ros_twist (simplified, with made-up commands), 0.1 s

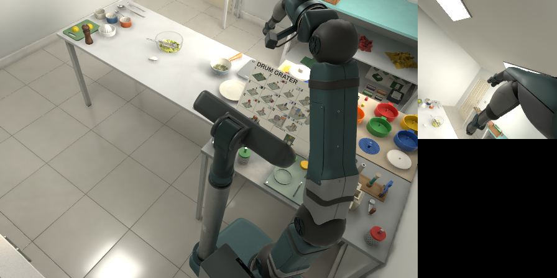R 213 361 1813, 25 71 -65, 39 54 74, 96, tips 15 -12 123, 21 106 124, 4 106 125. Base. Camera -336 -53 2150, 45 44 -78, 77 -64 7

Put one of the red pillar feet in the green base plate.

twist: {linear: {x: 0.185, y: 0.134, z: -0.158}, angular: {x: -0.23, y: 0.24, z: -0.23}}
gripper: {position: 0.096}
thumb: {thumb_x: 0.000, thumb_y: 0.000, thumb_z: 0.000}
index: {index_x: 0.000, index_y: 0.000, index_z: 0.000}
middle: {middle_x: 0.000, middle_y: 0.000, middle_z: 0.000}
cmd_vel: {linear: {x: 0.000, y: 0.000}, angular: {z: 0.00}}
